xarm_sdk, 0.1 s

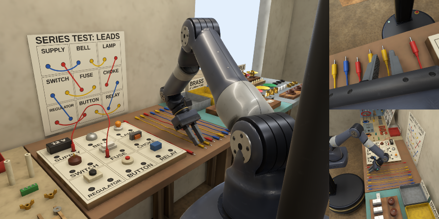R 403 -231 24, -71 1 -71, 1 100 0, 24. Base. Camera -123 463 467, 67 -65 -34, -70 -72 0
arm.set_servo_cartesian([402.8, -231.0, 24.1, -179.8, -45.1, 179.3])
arm.set_gripper_position(186)
base.move(0.0, 0.0, 0.0)

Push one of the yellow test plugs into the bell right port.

arm.set_servo_cartesian([397.3, -231.9, 17.5, -179.7, -45.1, 179.3])
